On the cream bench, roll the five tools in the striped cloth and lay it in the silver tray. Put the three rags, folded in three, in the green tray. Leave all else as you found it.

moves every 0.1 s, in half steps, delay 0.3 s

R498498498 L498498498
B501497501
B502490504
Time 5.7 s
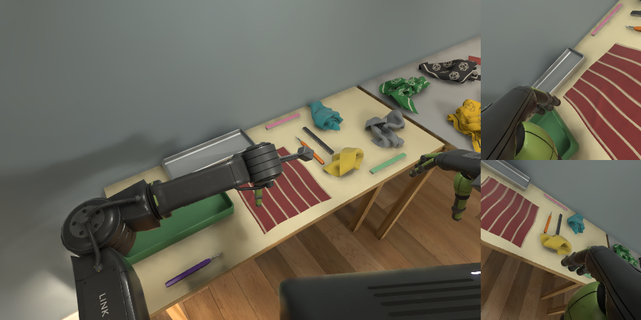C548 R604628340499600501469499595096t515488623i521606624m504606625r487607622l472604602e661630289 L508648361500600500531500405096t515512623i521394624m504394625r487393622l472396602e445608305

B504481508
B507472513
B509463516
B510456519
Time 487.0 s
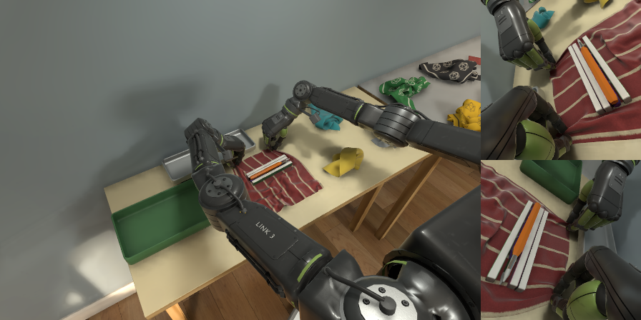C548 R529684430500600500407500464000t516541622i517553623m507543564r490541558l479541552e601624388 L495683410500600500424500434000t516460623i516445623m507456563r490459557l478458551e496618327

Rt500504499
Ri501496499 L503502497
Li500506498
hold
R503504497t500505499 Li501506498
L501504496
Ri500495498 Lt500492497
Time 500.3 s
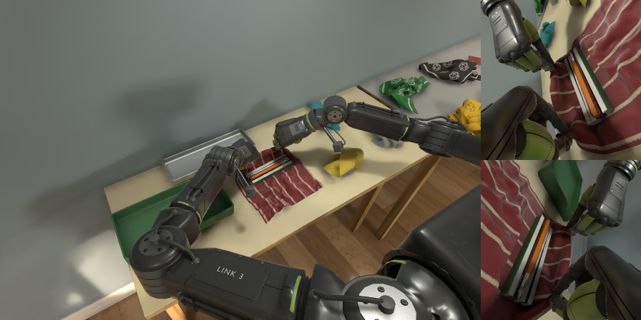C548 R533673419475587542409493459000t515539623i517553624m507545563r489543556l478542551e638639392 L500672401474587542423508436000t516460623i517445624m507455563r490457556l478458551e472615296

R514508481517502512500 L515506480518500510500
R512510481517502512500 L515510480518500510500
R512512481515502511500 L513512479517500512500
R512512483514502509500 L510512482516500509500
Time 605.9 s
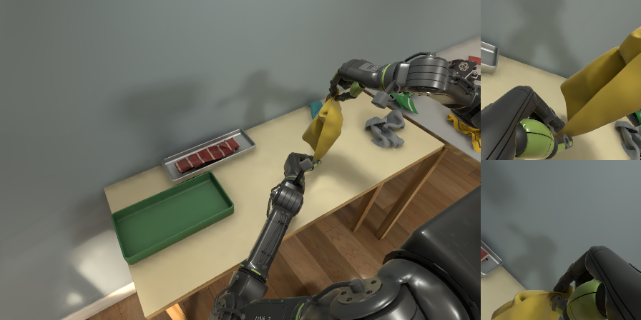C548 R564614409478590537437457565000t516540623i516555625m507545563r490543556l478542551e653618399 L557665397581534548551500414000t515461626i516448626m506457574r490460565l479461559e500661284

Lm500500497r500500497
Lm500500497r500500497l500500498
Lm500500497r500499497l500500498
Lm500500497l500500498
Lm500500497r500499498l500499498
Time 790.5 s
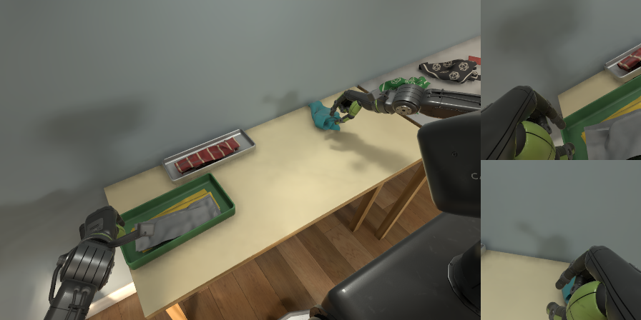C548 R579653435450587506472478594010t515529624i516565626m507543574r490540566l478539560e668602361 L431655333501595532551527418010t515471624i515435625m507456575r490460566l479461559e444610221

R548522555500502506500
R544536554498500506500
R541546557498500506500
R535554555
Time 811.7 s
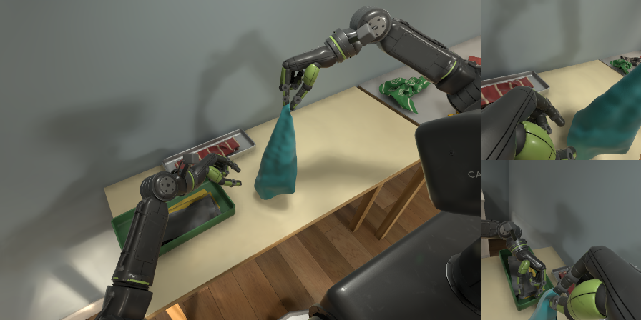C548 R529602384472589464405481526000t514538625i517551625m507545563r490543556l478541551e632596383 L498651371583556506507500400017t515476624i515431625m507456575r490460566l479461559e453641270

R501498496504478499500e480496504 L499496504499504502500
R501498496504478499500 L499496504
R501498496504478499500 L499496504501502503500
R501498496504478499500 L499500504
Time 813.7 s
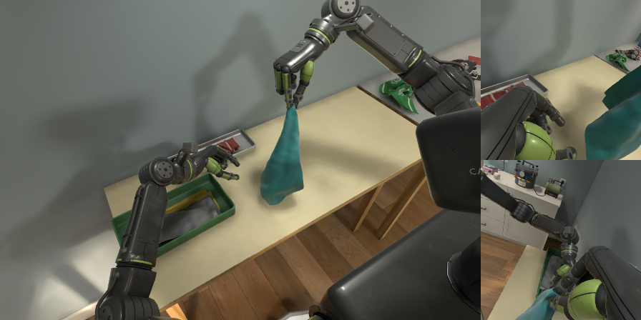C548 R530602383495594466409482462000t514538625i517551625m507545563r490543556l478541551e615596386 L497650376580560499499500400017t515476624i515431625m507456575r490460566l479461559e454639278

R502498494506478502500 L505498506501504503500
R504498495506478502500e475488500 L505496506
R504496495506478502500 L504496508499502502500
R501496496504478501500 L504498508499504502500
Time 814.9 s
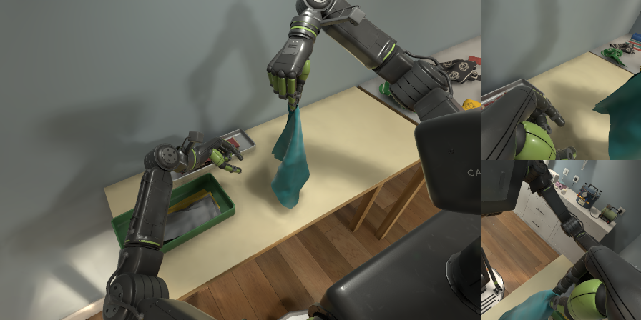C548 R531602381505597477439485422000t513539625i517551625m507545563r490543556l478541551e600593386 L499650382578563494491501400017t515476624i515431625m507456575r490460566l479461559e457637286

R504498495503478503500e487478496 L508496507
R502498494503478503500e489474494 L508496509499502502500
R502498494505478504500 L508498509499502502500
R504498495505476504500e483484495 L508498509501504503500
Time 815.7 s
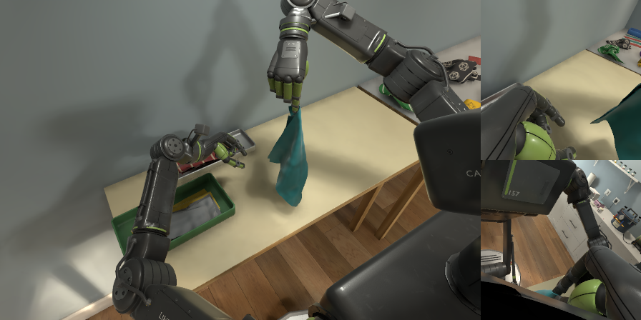C548 R532602381508599487472490405000t513539625i517551625m507545563r490543556l478541551e594586384 L502650386575565490486501401017t515476624i515431625m507456575r490460566l479461559e460635293

R504498495504486501500 L505496504501502503500
R504498495502488501500 L503496503
R501498496501490503500 L503498503
R501498496501494503500 L504498501
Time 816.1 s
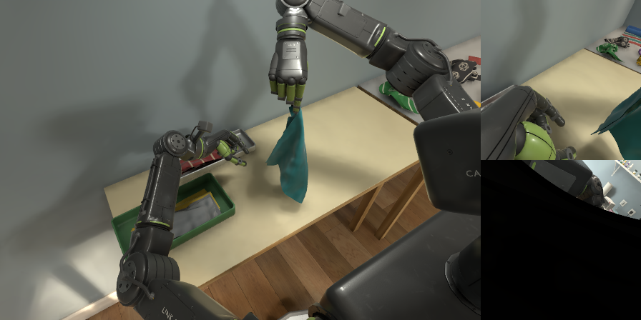C548 R532602380507599491485492401000t513539625i517551625m507545563r490543556l478541551e593581383 L503650388574566489485500401017t515476624i515431625m507456575r490460566l479461559e461634295

R501498496502496501500 L504498501500502500500
hold
hold
hold
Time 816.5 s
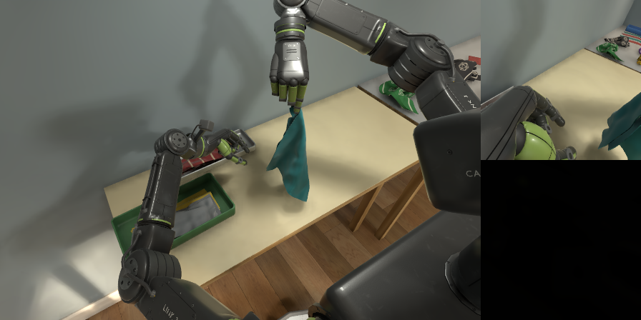C548 R532602380506600493492493401000t513539625i517551625m507545563r490543556l478541551e593578382 L503650389574566489484501401017t515476624i515431625m507456575r490460566l479461559e462634296

hold
hold
R503500497
hold
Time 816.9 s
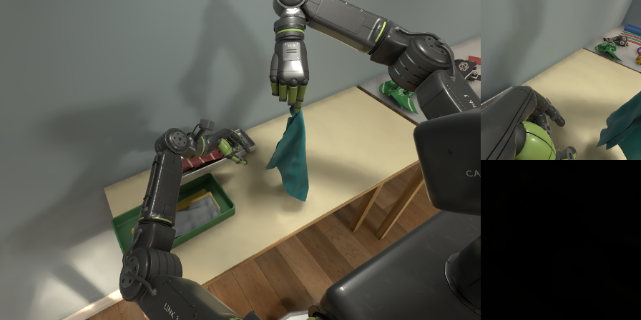C548 R532602380506600493492494400000t513539625i517551625m507545563r490543556l478541551e593577382 L504650389574566488484501401017t515476624i515431625m507456575r490460566l479461559e462634297

hold
hold
hold
hold
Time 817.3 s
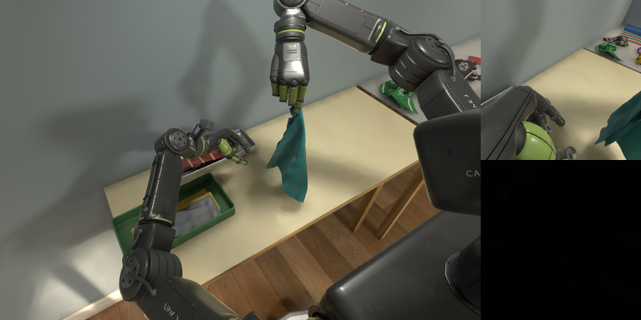C548 R532602380506600493492494400000t513539625i517551625m507545563r490543556l478541551e593577382 L504650389574566488484501401017t515476624i515431625m507456575r490460566l479461559e462634297

hold
hold
hold
hold
hold
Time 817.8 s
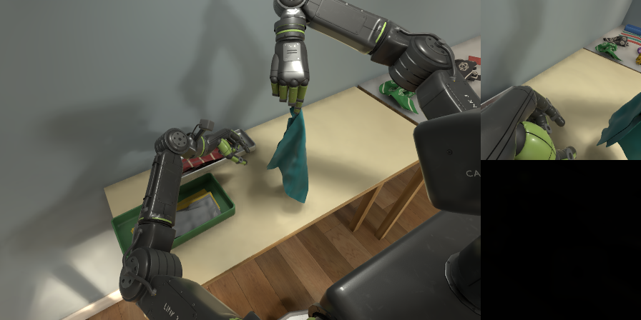C548 R532602380506600493492494400000t513539625i517551625m507545563r490543556l478541551e593577382 L504650389574566488484501401017t515476624i515431625m507456575r490460566l479461559e462634297

hold
hold
hold
L501496498500498500500t501497500i500503500
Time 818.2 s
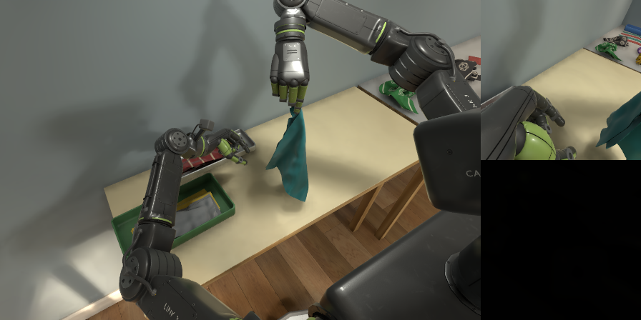C548 R532602380506600493492494400000t513539625i517551625m507545563r490543556l478541551e593577382 L504650389574566488484501401017t515476624i515431625m507456575r490460566l479461559e462634297

L501496496502496501500t500494499m500500499
L501498496503494499500t500497500
L501498496501492498500t500496499i500503499e493502489
L499498496503490499500t500501500i499500500e490502484
L500498494503488497500m500500501
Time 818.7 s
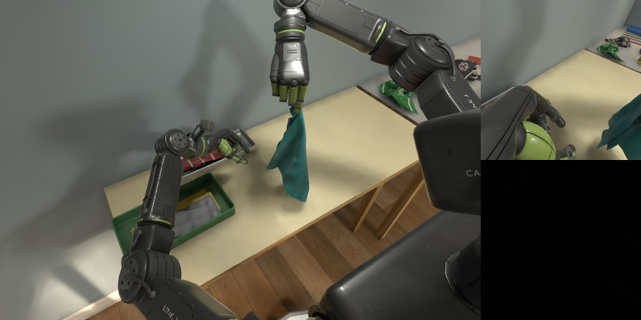C548 R532602380506600493492493401000t513539625i517551625m507545563r490543556l478541551e593577382 L504650389574567490486501401013t515472624i515433625m507456574r490460566l479461559e462634296

L502500494503488497500i500499501
L502498494503488499500
L504498495503488499500
L502500494501488496500
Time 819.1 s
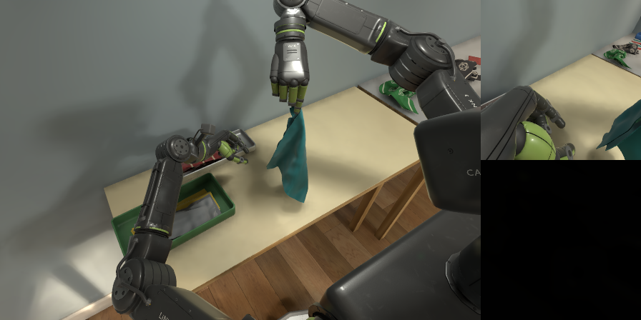C548 R532602380506600493492494400000t513539625i517551625m507545563r490543556l478541551e593577382 L504650389576565496493503400012t515472624i515434625m507456574r490460566l479461559e460635292

L502498492501490496500
L502496492503490499500
L504498493503490499500
L504498493503490499500
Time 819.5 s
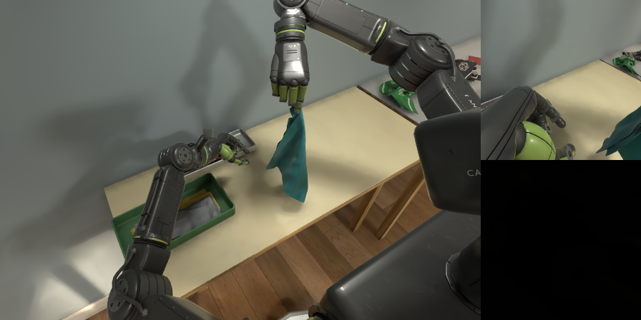C548 R532602380506600493492494401000t513539625i517551625m507545563r490543556l478541551e593577382 L504650388577563505503504400013t515473624i515433626m507456575r490460566l479461559e458637288

L504500493503490499500
L502500492503490497500
L502498492501492496500
L504496493501492498500
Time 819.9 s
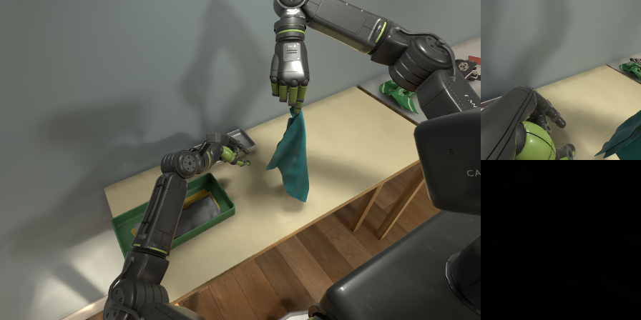C548 R532602380506600493492494401000t513539625i517551625m507545563r490543556l478541551e593577382 L504649387577563512511506401013t515473624i515433626m507456575r490460566l479461559e457639284

L505498491503492499500
L506498489503492499500
L505496491503492499500
L505498491501492498500
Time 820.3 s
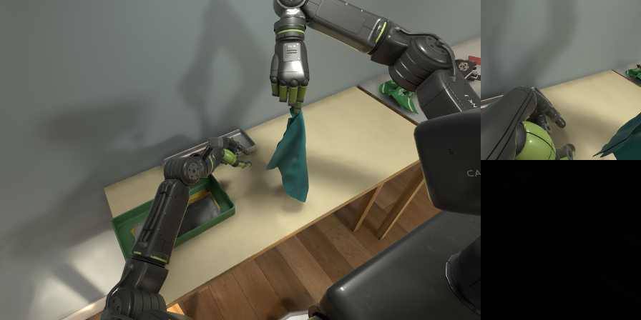C548 R532602380506600493492494400000t513539625i517551625m507545563r490543556l478541551e593577382 L505650386577561518517507402013t515473624i515433626m507456575r490460566l479461559e456640281

L505500491501494498500
L504498493503494499500
L505496491503494499500
L505498491501494498500
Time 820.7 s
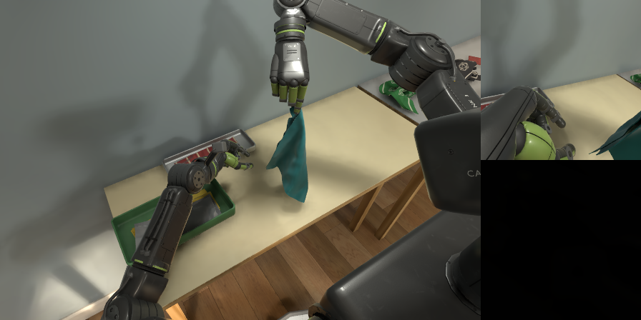C548 R532602379506600493492494400000t513539625i517551625m507545563r490543556l478541551e593577382 L505650385577560523523508403013t515473624i515433626m507456575r490460566l479461559e456642278

L507498492501494498500
L507498492503494499500
L506498489502496501500
L506500489500496500500
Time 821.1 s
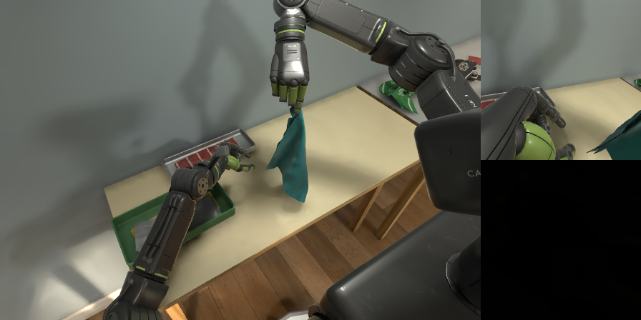C548 R532602379506600493492494400000t513539625i517551625m507545563r490543556l478541551e593577382 L506650383576559528528509404013t515473624i515433626m507456575r490460566l479461559e456643275

L507498492501496498500
L507498492501496498500
L506498489500496500500e496500492
L506498489500496500500
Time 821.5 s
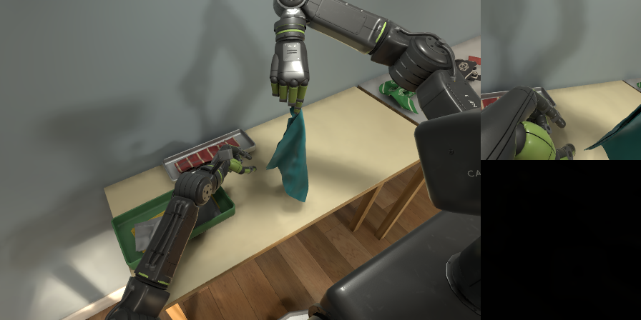C548 R532602380506600493492494400000t513539625i517551625m507545563r490543556l478541551e593577382 L507650382576558531531510405013t515473624i515433626m507456575r490460566l479461559e456644273

L507498490
L507500490502498501500
L507498492502498501500
L505496491
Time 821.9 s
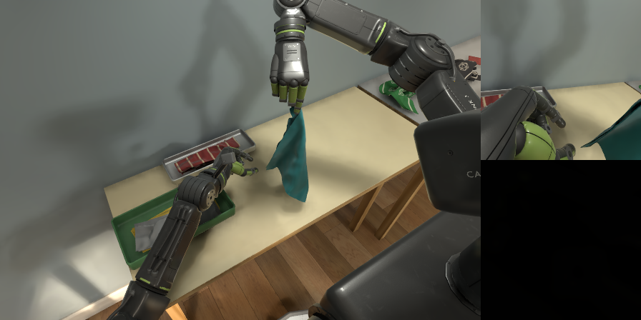C548 R532602379506600493492494400000t513539625i517551625m507545563r490543556l478541551e593577382 L508650380575557533534510406013t515473624i515433626m507456575r490460566l479461559e456645271

L506498489500498500500
L507498490
L507498490
L507498492
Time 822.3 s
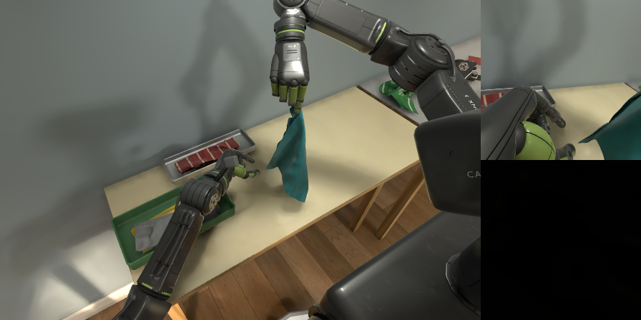C548 R532602380506600493492494400000t513539625i517551625m507545563r490543556l478541551e593577382 L509650379575557534535510407013t515473624i515433626m507456575r490460566l479461559e456646270

L513500493
L517500493
L518500495
L518500497
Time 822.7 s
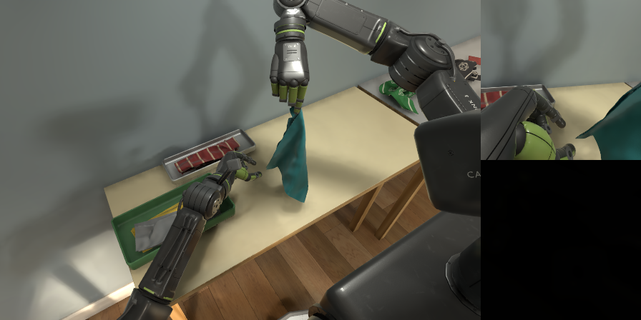C548 R532602379506600493492494400000t513539625i517551625m507545563r490543556l478541551e593577382 L511650377574557535536510407013t515473624i515433626m507456575r490460566l479461559e456647268

L516500497
L511500497
hold
L503498499
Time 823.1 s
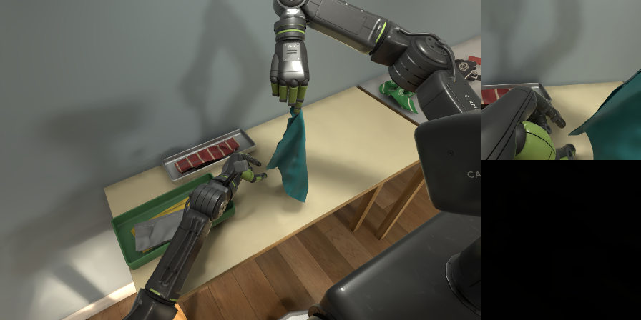C548 R532602380506600493492494400000t513539625i517551625m507545563r490543556l478541551e593577382 L514650376574557535536510407013t515473624i515433626m507456575r490460566l479461559e458649269

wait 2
L504498499
L506500500501500498500
L508500502
L508500502
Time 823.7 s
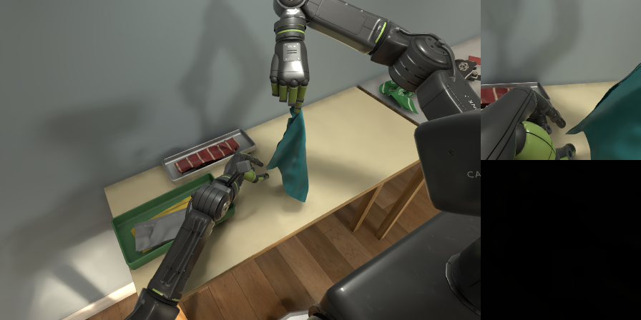C548 R532602380506600493492494400000t513539625i517551625m507545563r490543556l478541551e593577382 L515650376574557535536510407013t515473624i515433626m507456575r490460566l479461559e459650269

L510500501
L510500501
L509500499
L508498494
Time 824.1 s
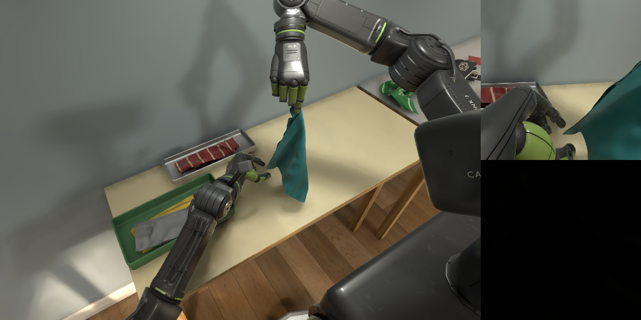C548 R532602380506600493492494400000t513539625i517551625m507545563r490543556l478541551e593577382 L517651377575556535536510407013t515473624i515433626m507456575r490460566l479461559e460650270

L509498490
L510496488
L508496488
L507498490
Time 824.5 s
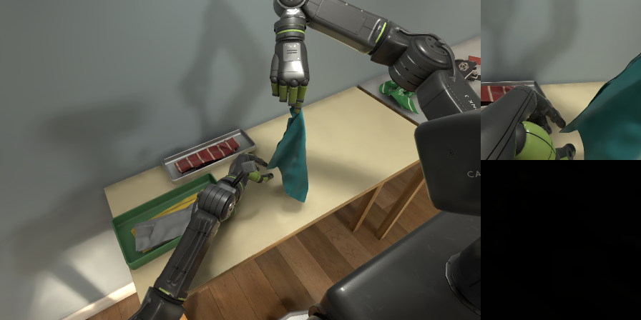C548 R532602380506600493492494400000t513539625i517551625m507545563r490543556l478541551e593577382 L518651376575556535536510407013t515473624i515433626m507456575r490460566l479461559e461651270

L507500490
L505498491
L502498492
L504498495
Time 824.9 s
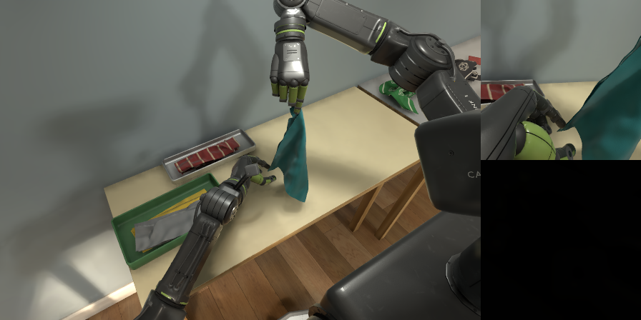C548 R532602380506600493492494400000t513539625i517551625m507545563r490543556l478541551e593577382 L520651374575556535536510407013t515473624i515433626m507456575r490460566l479461559e461652269

hold
hold
hold
hold
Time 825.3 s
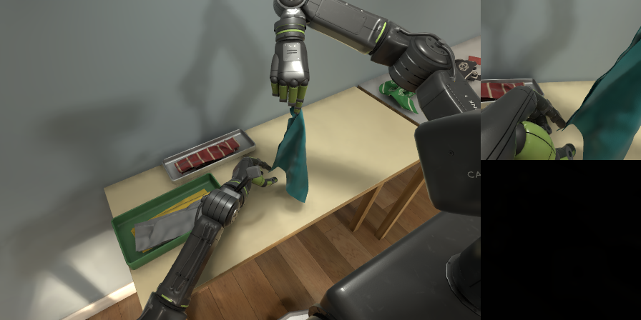C548 R532602380506600493492494400000t513539625i517551625m507545563r490543556l478541551e593577382 L521651373575556535536510407013t515473624i515433626m507456575r490460566l479461559e461653268

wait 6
L498498499i500502499
L497498501t500499501i500501500
L495500503
L494500505t500499500
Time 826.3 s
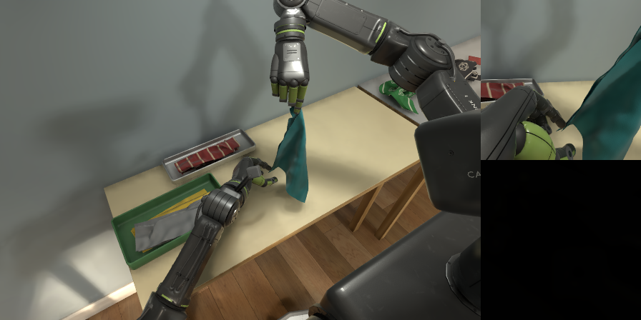C548 R532602380506600493492494400000t513539625i517551625m507545563r490543556l478541551e593577382 L521651373575556535536510407013t515473624i515433626m507456575r490460566l479461559e461653268

L492500506
L492500506
L492502506
L494502505
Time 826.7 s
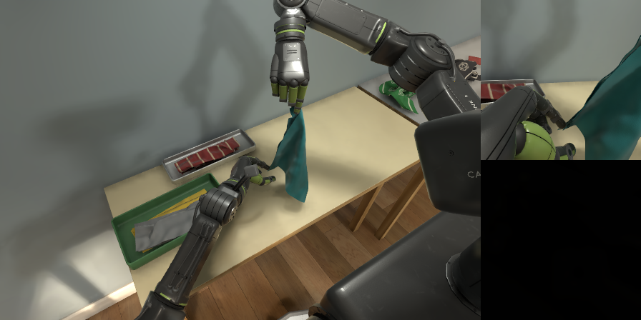C548 R532602380506600493492494400000t513539625i517551625m507545563r490543556l478541551e593577382 L519651374575556535536510407011t515472625i515434626m507456575r490460566l479461559e461652269

L495502503501500498500
L495502503
L495502503
L496500501501500498500
